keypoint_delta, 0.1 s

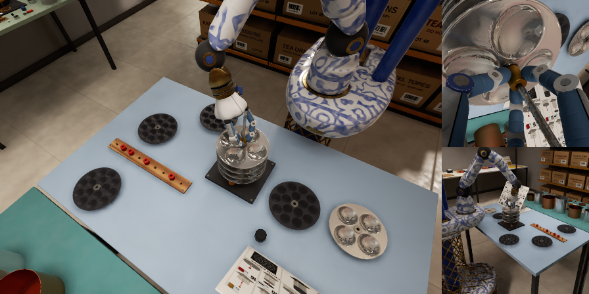R 47 548 415, 33 88 -34, 60 -47 -65, 15, tips 0 -15 145, 14 8 147, -14 9 147. Base. Camera 1515, -2 82 58, 100 3 0

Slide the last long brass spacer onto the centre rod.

R499499500508494490492507508t500501500i500499500m501500500 B500500500
